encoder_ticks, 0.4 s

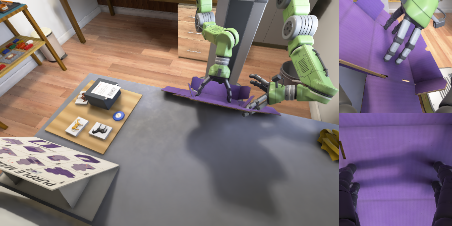R joints -28 -10 28 91 14 -95 -35, 530 -28 19, 55 0 -84, -1 100 0, 126, tips 18 -73 147, 18 71 147, -18 74 146, -18 -75 146. L joints 15 12 45 27 111 -134 35, 531 99 70, -9 -90 -42, -100 10 1, 126, tips 18 101 128, 18 -112 119, -18 -102 129, -18 101 129. Torso joints 669. Base. Camera 1114 -32 645, -55 -22 -81, -31 95 -4
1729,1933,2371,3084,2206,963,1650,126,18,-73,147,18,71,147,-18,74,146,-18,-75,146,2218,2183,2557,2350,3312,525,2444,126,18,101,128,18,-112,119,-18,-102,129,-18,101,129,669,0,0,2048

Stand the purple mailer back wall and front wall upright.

1747,1964,2369,3039,2245,934,1646,113,18,-66,149,18,66,149,-18,73,147,-18,-73,147,2217,2158,2590,2353,3318,486,2459,126,18,101,127,18,-110,121,-18,-102,128,-18,102,128,668,0,0,2048
